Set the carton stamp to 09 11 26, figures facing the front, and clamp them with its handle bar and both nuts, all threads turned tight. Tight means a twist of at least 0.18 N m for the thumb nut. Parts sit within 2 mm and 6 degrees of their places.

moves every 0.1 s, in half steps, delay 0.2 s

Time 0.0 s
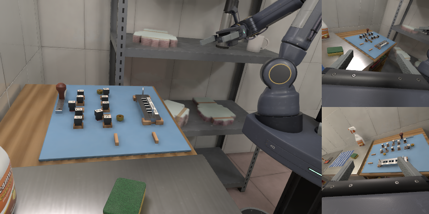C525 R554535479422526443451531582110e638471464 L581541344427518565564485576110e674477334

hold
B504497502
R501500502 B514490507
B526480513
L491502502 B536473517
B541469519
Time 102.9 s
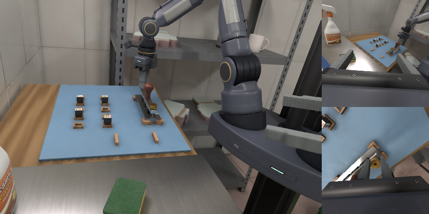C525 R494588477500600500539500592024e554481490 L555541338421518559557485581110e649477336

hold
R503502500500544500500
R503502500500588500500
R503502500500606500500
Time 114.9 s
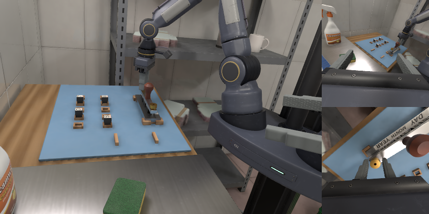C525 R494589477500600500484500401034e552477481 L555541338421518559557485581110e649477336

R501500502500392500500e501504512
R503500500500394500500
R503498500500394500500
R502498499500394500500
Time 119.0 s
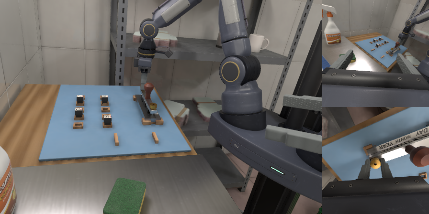C525 R494589477500600500488500401024e552477481 L555541338421518559557485581110e649477336

R501498502500606500500
R501498502500606500500
R501498502500606500500
R501498502500608500500
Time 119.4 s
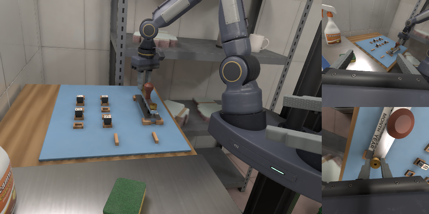C525 R494589477500600500421500439024e551477480 L555541338421518559557485581110e649477336

R501498502500606500500
R501498502500604500500e501500502
R501498502500606500500
R501498502500606500500
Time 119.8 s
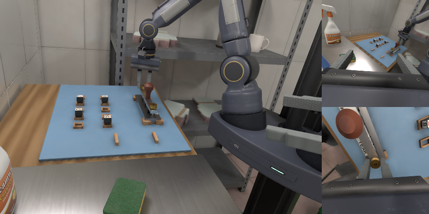C525 R494589477500600500401500516024e551477479 L555541338421518559557485581110e649477336

R503498500500598500510
R503498500500560500500
R503498500500522500500
R503498500500504500500
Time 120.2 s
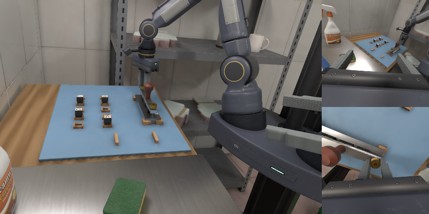C525 R494589477500600500437500578024e551477479 L555541338421518559557485581110e649477336

hold
hold
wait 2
R503498500500454500500
R503498500500410500500
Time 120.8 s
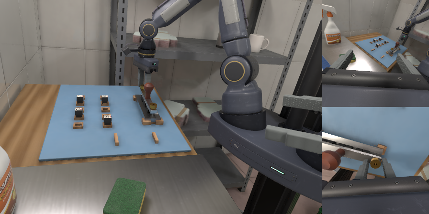C525 R494589477500600500441500581034e551477478 L555541338421518559557485581110e649477336

R501500502500396500500
R501500502500394500500
R501498502500392500500e503502510
R503498500500392500500
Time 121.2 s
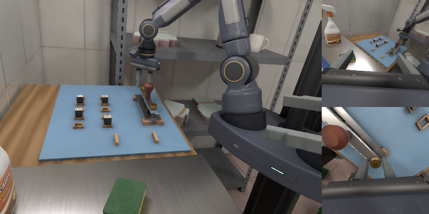C525 R494589477500600500405500530034e551477479 L555541338421518559557485581110e649477336

R503498500500394500500
R502498499498392501500
R501500502500396500500
R501500502500392500500
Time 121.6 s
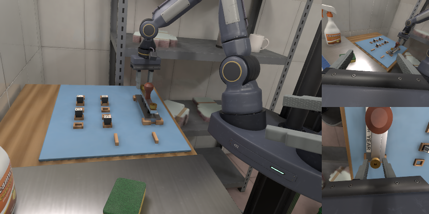C525 R494589477500600500417500444034e552477480 L555541338421518559557485581110e649477336

R502498499500392500500
R503498500500394500500
R503498500500392500500e503504510
R501498502500394500500
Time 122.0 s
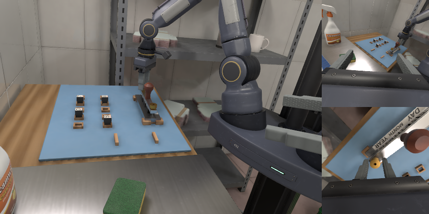C525 R494589477500600500474500403034e552477481 L555541338421518559557485581110e649477336

R502500503500396500500
R503500500500396500500
R502498499500394500500
R503498500500394500500e503504510
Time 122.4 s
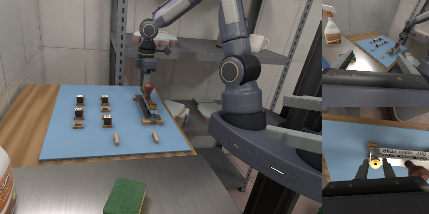C525 R494589477500600500552500414034e552478482 L555541338421518559557485581110e649477336

R501498502500396500500
R501498502500394500500
R503498500498394501500
R503500500498392501500e505504514
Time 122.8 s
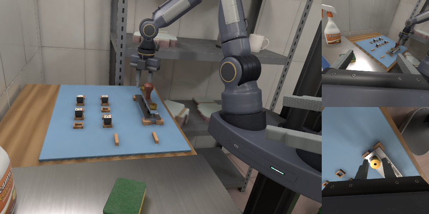C525 R494589477500600500597500478034e552479484 L555541338421518559557485581110e649477336

R503500500501396502500
R501498502501394502500
R500498500500394500500e503508520
R503498500500404500500
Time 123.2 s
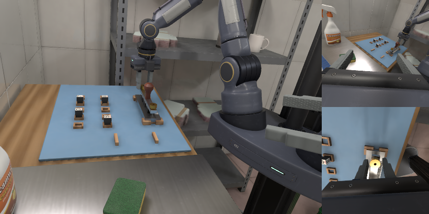C525 R494589477500600500577500564034e553480487 L555541338421518559557485581110e649477336

R503500500500440500500
R503498500500478500500
R500498500
R501498502500500500486
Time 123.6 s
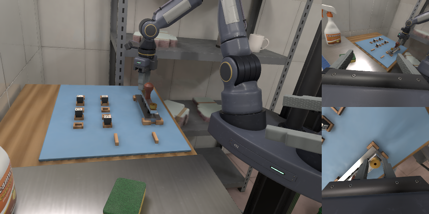C525 R494589477500600500540500592034e553481490 L555541338421518559557485581110e649477336

hold
hold
hold
hold
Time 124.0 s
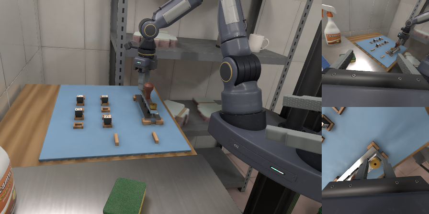C525 R494589477500600500540500592028e553481490 L555541338421518559557485581110e649477336

hold
hold
R502500499498500501495
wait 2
R503500500500544500500
R503500500500590500500
R503500500500606500500
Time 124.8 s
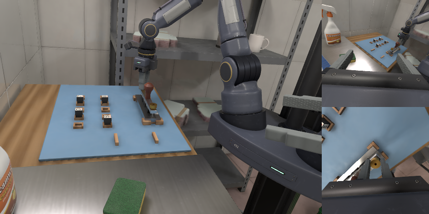C525 R494589477500600500544500590024e553481490 L555541338421518559557485581110e649477336

R502500499500606500500
R502500499500606500500e498496491
R502500499500608500500
R502500499500606500500
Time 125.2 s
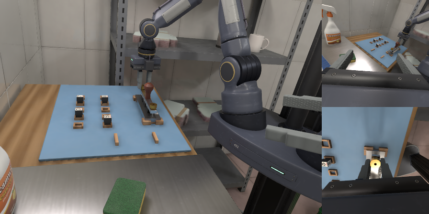C525 R494589477500600500595500532024e553479486 L555541338421518559557485581110e649477336

R502500499500606500500
R502500499500606500500
R503500500500606500500
R503500500500604500500
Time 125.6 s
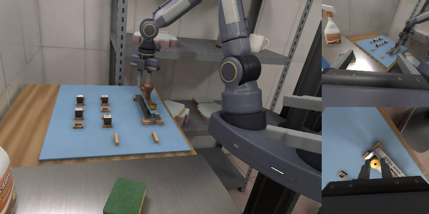C525 R494589477500600500589500454024e552478483 L555541338421518559557485581110e649477336

R503500500500608500500e500500500
R502500499500606500500
R502500499500608500500
R502500499500608500500
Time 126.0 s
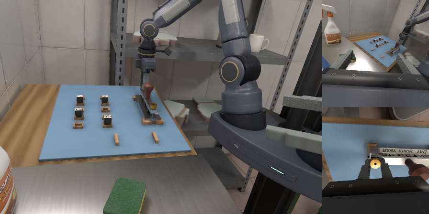C525 R494589477500600500529500404024e552478482 L555541338421518559557485581110e649477336

R503500500500606500500
R503500500500606500500
R503500500500606500500
R503500500500606500500
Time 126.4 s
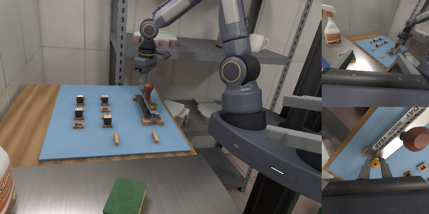C525 R494589477500600500451500413024e552477481 L555541338421518559557485581110e649477336

R503500500500604500500
R503500500500606500500
R503500500500608500500
R503500500500608500500e500502503
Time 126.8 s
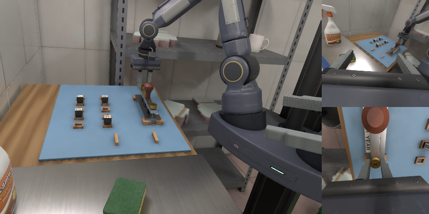C525 R494589477500600500403500475024e551477479 L555541338421518559557485581110e649477336

R503500500500606500500
R503500500498608501500
R503500500498600501510
R503500500500564500500
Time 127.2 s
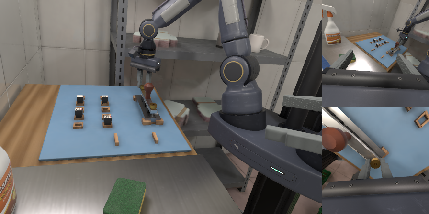C525 R494589477500600500415500552024e551477479 L555541338421518559557485581110e649477336

hold
hold
hold
R500498500
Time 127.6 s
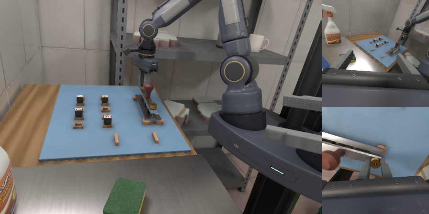C525 R494589477500600500441500580031e551477478 L555541338421518559557485581110e649477336

hold
hold
hold
R501498502498456501500
R501498502498412501500
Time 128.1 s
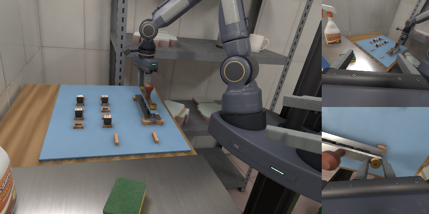C525 R494589477500600500440500580034e551477478 L555541338421518559557485581110e649477336

R501498502500394500500
R503498500500394500500
R503500500500394500500e502502509
R503500500501394502500
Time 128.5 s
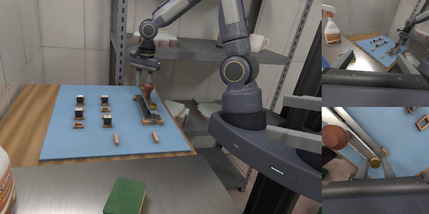C525 R494589477500600500405500530034e551477479 L555541338421518559557485581110e649477336

R501498502500392500500
R501498502500394500500
R503500500500394500500
R503498500500394500500
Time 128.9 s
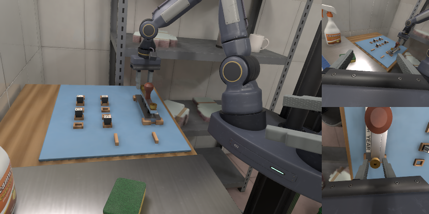C525 R494589477500600500413500452034e551477480 L555541338421518559557485581110e649477336

R503498500500394500500e503502510
R501498502500396500500
R501500502500394500500
R502500499500394500500
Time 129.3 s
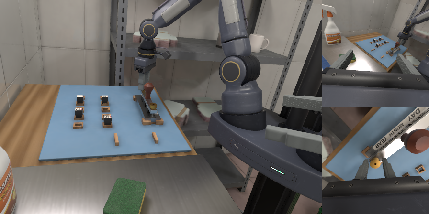C525 R494589477500600500474500403034e552477481 L555541338421518559557485581110e649477336

R503498500500392500500
R503498500498394501500
R501498502498394501500
R501498502500394500500e502504513
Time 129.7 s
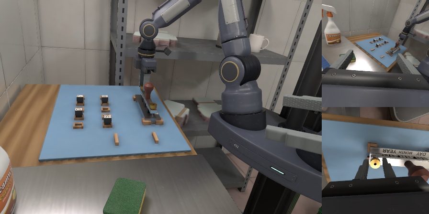C525 R494589477500600500552500414034e552478482 L555541338421518559557485581110e649477336

R503498500501396502500
R503500500501392502500
R502500499500394500500
R501498502500394500500e502508516
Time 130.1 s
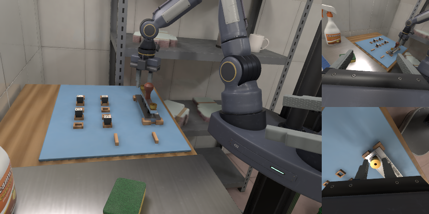C525 R494589477500600500598500478034e552478484 L555541338421518559557485581110e649477336

R501498502500394500500
R503498500500394500500
R503498500500394500500
R503500500500402500500e505508519
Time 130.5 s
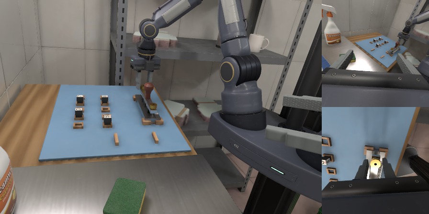C525 R494589477500600500583500555034e553480487 L555541338421518559557485581110e649477336

R501500502498436501500
hold
hold
R502498499501500502486
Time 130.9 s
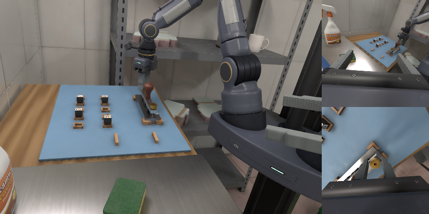C525 R494589477500600500540500592034e553481490 L555541338421518559557485581110e649477336

hold
hold
hold
hold
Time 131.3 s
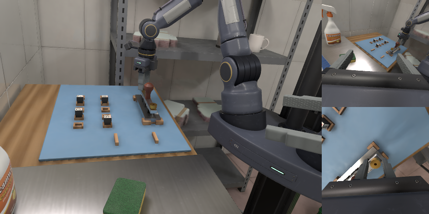C525 R494589477499600500540500592030e554481490 L555541338421518559557485581110e649477336

hold
R503498500500500500495
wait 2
R503498500499546498500
R503498500499590498500
R503498500500606500500
R503498500500606500500
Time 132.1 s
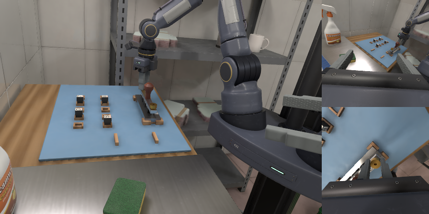C525 R494589477500600500552500586024e553480489 L555541338421518559557485581110e649477336

R503498500500610500500
R503498500500608500500e498498494
R503498500500608500500
R503498500500608500500
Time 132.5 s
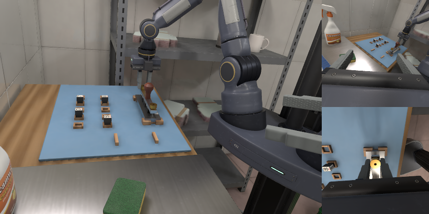C525 R494589477500600500598500522024e553479485 L555541338421518559557485581110e649477336

R502498499500608500500
R502498499500608500500
R500498500500606500500
R501498502500606500500
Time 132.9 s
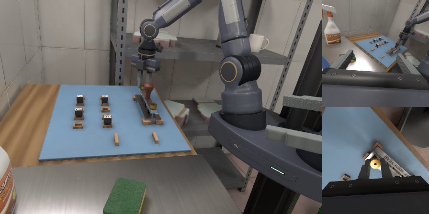C525 R494589477500600500583500444024e552478483 L555541338421518559557485581110e649477336

R501498502498608501500
R501498502498606501500
R501498502500608500500
R501498502500608500500e500502503
